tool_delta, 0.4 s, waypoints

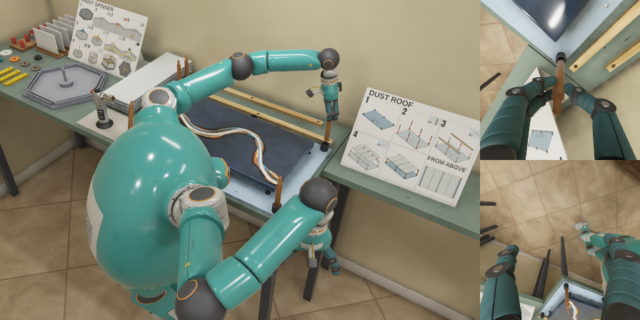R 171 864 630, 0 100 0, -100 0 1, 126, tips 0 -75 146, 12 74 147, -12 74 147. L 361 966 1384, 18 98 2, -11 0 99, 8, tips 0 14 145, 12 -12 147, -12 -11 146. Base. Camera 2000, 2 65 76, 100 -3 0

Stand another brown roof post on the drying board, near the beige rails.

R500499500i500500500m500499500 L502503519502503500492t500495498i500505498m500503499 B500500500
